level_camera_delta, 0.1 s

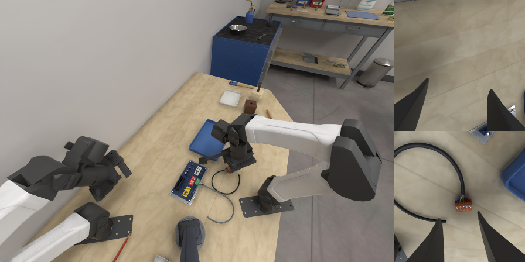R 131 590 313, 21 97 12, -34 -4 94, 45. L -306 511 277, 9 90 43, 75 -35 57, 75. Camera 1442, 0 76 65, 100 0 0

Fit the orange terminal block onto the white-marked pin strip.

R501504503501500498501
